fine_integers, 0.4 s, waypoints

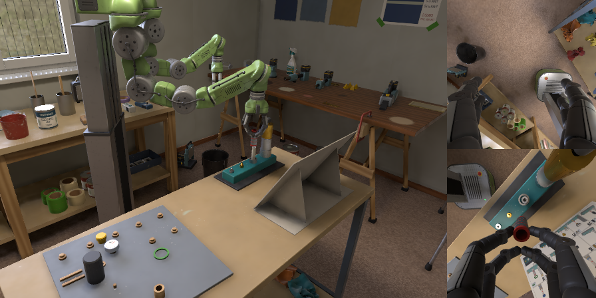R 557 -212 220, 0 -1 -100, 100 -3 0, 20, tips 19 -18 147, 18 19 146, -18 5 143, -18 -8 143. L 416 457 232, 0 0 -100, 0 -100 0, 126, tips 18 74 147, 18 -74 147, -18 -74 147, -18 74 147. Base. Camera 360 -1446 751, 5 90 -44, 100 -4 2
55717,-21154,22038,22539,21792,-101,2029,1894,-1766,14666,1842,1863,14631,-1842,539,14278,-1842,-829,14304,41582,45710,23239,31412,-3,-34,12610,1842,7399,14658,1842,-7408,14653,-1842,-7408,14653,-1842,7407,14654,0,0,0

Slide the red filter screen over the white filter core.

56674,-17592,21438,22596,21828,-25,595,1883,-917,14350,1842,618,14171,-1842,419,14210,-1842,-744,14233,41536,45670,23282,31409,-2,-13,12610,1842,7401,14657,1842,-7409,14653,-1842,-7409,14653,-1842,7408,14653,-27,-38,0
